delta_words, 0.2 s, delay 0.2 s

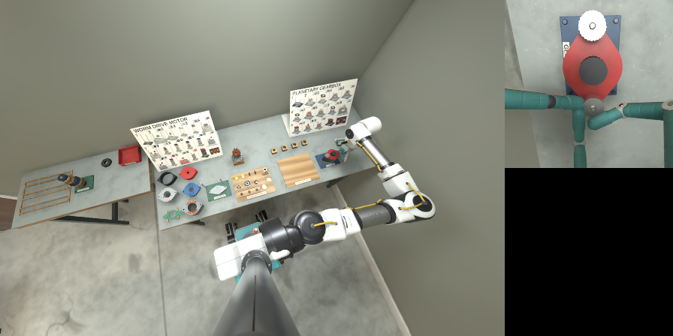R 528 942 455, 1 100 1, 25 -1 97, 14, tips 0 -12 167, -11 12 158, -8 -9 162. Base. Camera 1009, -1 93 36, 100 1 0

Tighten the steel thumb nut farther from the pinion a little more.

R left 2 down 1 away 3 tipnear 1 cw 6 close 14t500503498i518492507m501514503 B500500500
